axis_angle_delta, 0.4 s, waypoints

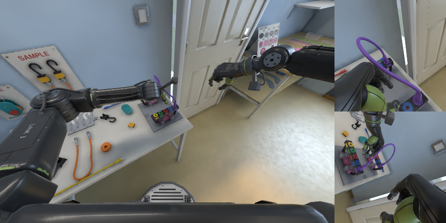R 532 -233 1058, 32 -4 -95, 47 87 12, 16, tips 15 25 124, 15 68 126, 7 43 74, -9 40 66, -21 38 59. L 561 11 937, 14 -36 -92, -95 -32 -2, 15, tips 15 -26 124, 15 -68 126, 7 -44 74, -10 -40 66, -22 -39 60. Base. Head 0 50. Camera 100 -2 1386, 64 0 -77, 0 -100 0

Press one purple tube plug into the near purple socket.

right position: 0.1 0.1 -0.1; rotation: -0.99 0.03 -0.11 0.1; gripper: 1.6; thumb: 0.1 0.0 0.0; index: 0.0 0.0 0.0; middle: 0.0 0.0 0.0; ring: 0.0 0.0 -0.1; little: 0.0 0.0 -0.1
left position: -1.1 -1.7 -0.5; rotation: 1.00 0.00 -0.04 0.1; thumb: 0.0 0.0 0.0; index: 0.0 -0.1 0.0; middle: 0.0 0.0 0.0; ring: 0.0 0.0 0.0; little: 0.0 0.0 0.0
base: 0.0 0.0 0.0
